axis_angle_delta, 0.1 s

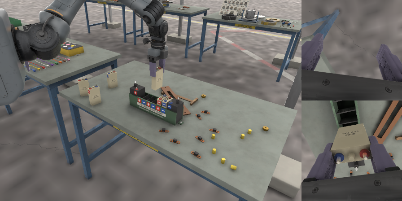R 71 -705 230, 1 0 -100, 46 -89 0, 58. L 578 -52 147, 0 0 -100, 0 100 0, 94. Base. Camera -808 -280 660, 78 -35 -52, -40 -91 1

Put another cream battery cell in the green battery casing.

right position: -1.5 0.2 -0.1; rotation: 0.43 0.85 0.29 0.2; gripper: 4.8
left position: 0.0 0.0 0.0
base: 0.0 0.0 0.0
